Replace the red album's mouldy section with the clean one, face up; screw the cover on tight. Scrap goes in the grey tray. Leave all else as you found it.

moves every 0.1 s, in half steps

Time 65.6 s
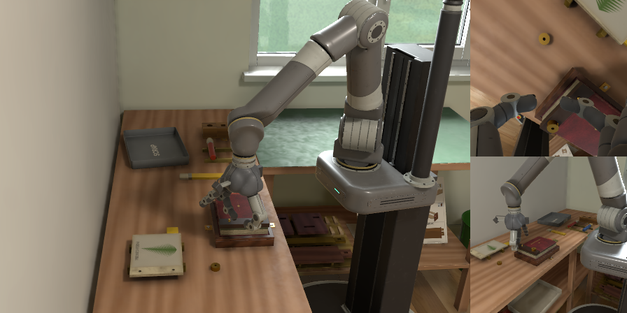C525 R511704580500600500442500582034t500470658i530625657m500528660r470624656e582574612

R520500521500602500500e531500489
R519500524500604500500e532500488
R519500524502604499500
R518500522502602499500
R521502523500602500500
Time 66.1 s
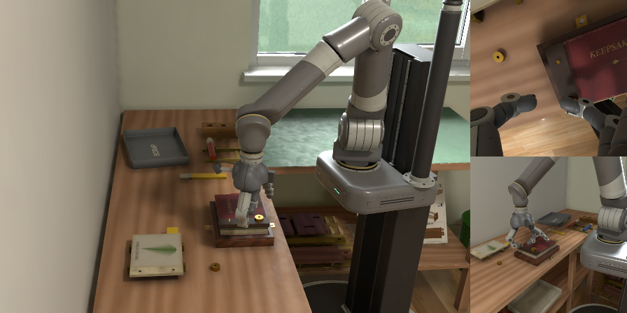C525 R516704586500600500538500593034t500470658i530625657m500528660r470624656e590574609

R521500523500602500500
R519500524500602500500
R519502524502602499500
R521500523502602499500
R518500522500600500500
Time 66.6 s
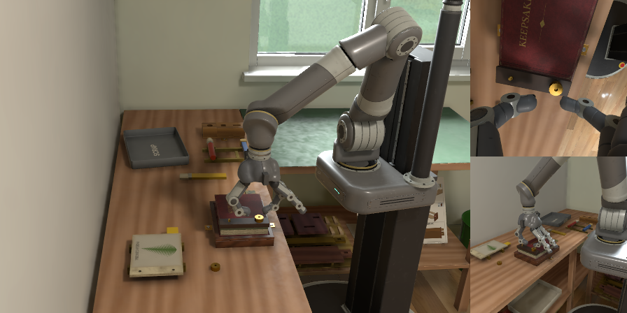C525 R522704593500600500598500518034t500470658i530625657m500528660r470624656e601577602

R518500522500598500500
R515500517502574499500
R507500508502532499500
R499502503500506500500
R498500501
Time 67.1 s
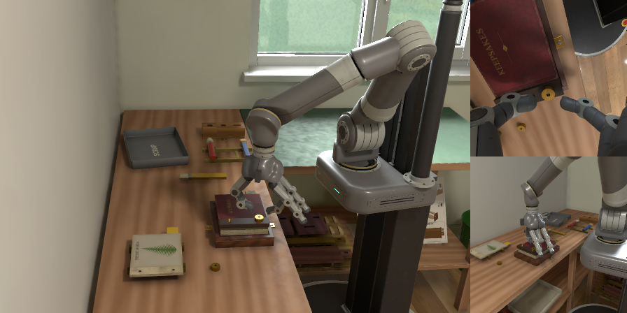C525 R524704596500600500597500474034t500470658i530625657m500528660r470624656e608583593

hold
hold
R499516498e497516479
R499528498e495530461
R499528498e496530463
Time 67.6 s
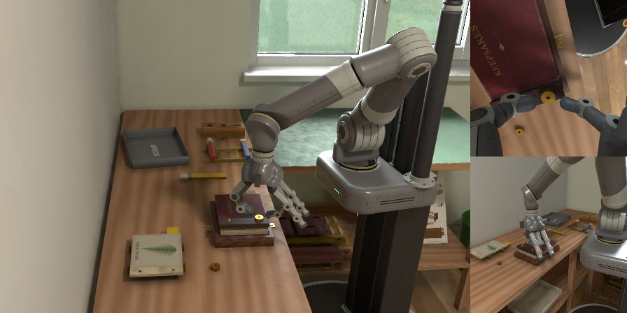C525 R524708595500600500597500475034t500470658i530625657m500528660r470624656e608587588

R500522500e495524473
R501512502e496512486
Re498504497
R500500500
hold
Rt500504500m500495500
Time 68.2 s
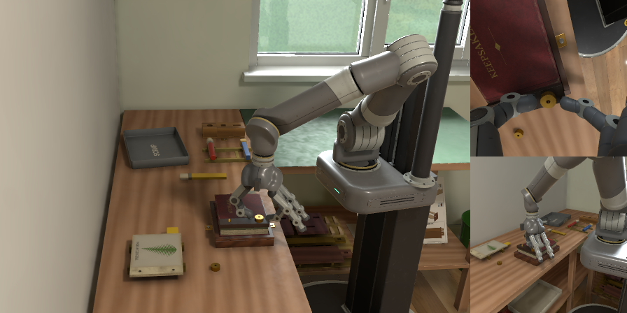C525 R524710595500600500597500475034t500470658i530625657m500527660r470624656e608590584

Rt500505500
Rm500495500
Rt500503500m500495500
Rt500503500m500495500
Rt500503500m500495500
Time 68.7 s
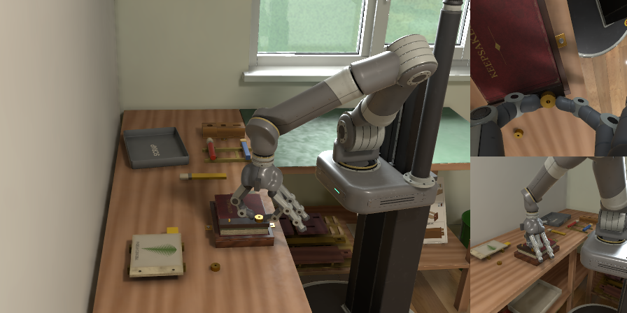C525 R524710595500600500597500475021t500475658i530625657m500520661r470624656e608590585

Rt500504500m500499500
Rt500504500
Rt500502498i500499501m500493496r500499501
Rt500509494i500495504m500481489r500497503
Rt500515490i500493506m500472482r500494505
Rt500517490i500493506m500471481r500492506
Ri500492506m500471482r500492506
